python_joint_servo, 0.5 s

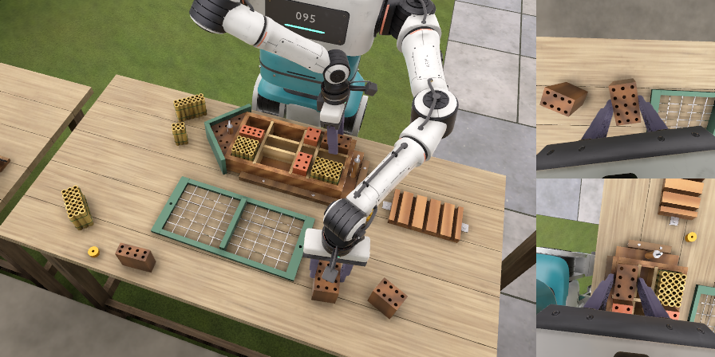R joints 116 -14 -110 107 -74 52 23, 246 139 73, 0 14 -99, 100 0 0, 55. L joints 91 20 -101 47 98 -83 -144, 624 213 63, 0 0 -100, 17 -99 0, 55. Torso joints 389. Base. Camera 1034 201 1029, -53 -17 -83, -32 95 1
right.servo_j([2.016, -0.238, -1.920, 1.862, -1.296, 0.905, 0.395])
right.gripper.move(0.055)
left.servo_j([1.591, 0.346, -1.769, 0.818, 1.719, -1.445, -2.513])
left.gripper.move(0.055)
torso.move(0.389)
base.move(0.000, 0.000, 0.000)

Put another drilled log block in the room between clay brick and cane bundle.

right.servo_j([2.054, -0.178, -1.864, 1.873, -1.240, 0.963, 0.370])
left.servo_j([1.591, 0.345, -1.769, 0.817, 1.718, -1.446, -2.512])
left.gripper.move(0.045)
